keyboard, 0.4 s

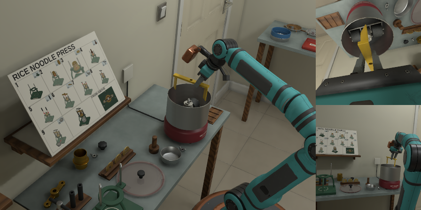R 235 890 1443, -37 90 22, -52 0 -86, 21. Camera 1189, 3 58 82, 100 -6 0

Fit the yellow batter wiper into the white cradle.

> f44 l1 x21
